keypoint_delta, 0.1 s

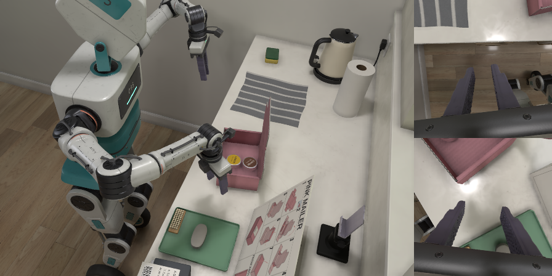R 79 1073 825, 16 98 11, 59 0 -81, 64. L 32 984 1303, 17 98 -4, -21 0 -98, 30. Base. Camera 1179, 3 72 69, 100 -4 0

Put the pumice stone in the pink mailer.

R489504462485500497505500514 L500500500500500500500500500
